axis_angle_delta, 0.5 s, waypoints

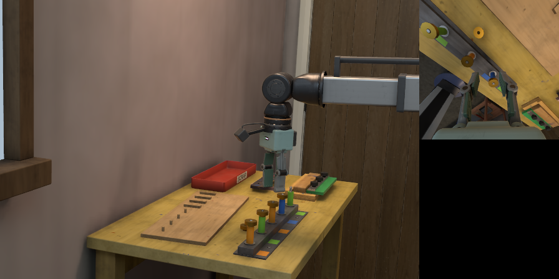R 794 36 877, 0 0 -100, 74 -68 0, 41. Camera 415 1450 1220, 35 -92 -17, -93 -37 4

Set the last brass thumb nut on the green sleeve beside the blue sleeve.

position: 3.6 7.5 -4.7; rotation: -0.07 0.03 -1.00 2.2
